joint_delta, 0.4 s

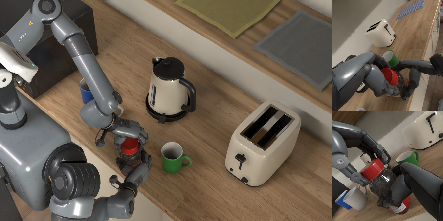R joints -42 24 -31 120 -16 6 94, 364 -86 82, 38 88 -29, 92 -39 2, 68, tips 17 4 124, 27 90 125, 6 87 124, -16 89 121. L joints 102 34 -99 120 -129 56 -90, 363 -95 154, 0 1 -100, -81 59 0, 55, tips 19 -7 124, 26 -76 124, 6 -80 125, -15 -73 121. Torso joints 815. Camera -276 -814 1565, 47 41 -78, 67 -74 1

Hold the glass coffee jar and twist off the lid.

R496496501502499501499485t504537495i498481499m500488498r500494500 L461352563385584838848485t503461492i498521495m500513497r500505499 T499
